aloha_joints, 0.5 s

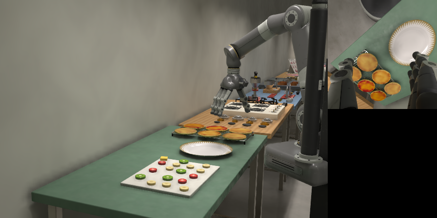R joints 2 11 7 105 -23 75 -105, 544 41 190, 0 0 -100, 0 100 0, 152, tips 0 -92 176, 30 90 178, 0 90 178, -30 90 178. Torso joints 666. Base. Camera -968 1131 510, 89 -42 -17, -43 -90 1
[0.029, 0.198, 0.127, 1.829, -0.398, 1.315, -1.831, 1.00, 0.000, -0.092, 0.176, 0.030, 0.090, 0.178, 0.000, 0.090, 0.178, -0.030, 0.090, 0.178, 0.666, 0.000, 0.000, 0.000]

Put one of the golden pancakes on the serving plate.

[0.029, 0.193, 0.128, 1.832, -0.397, 1.317, -1.831, 1.00, 0.000, -0.092, 0.176, 0.030, 0.090, 0.178, 0.000, 0.090, 0.178, -0.030, 0.090, 0.178, 0.666, 0.095, -0.007, -0.144]
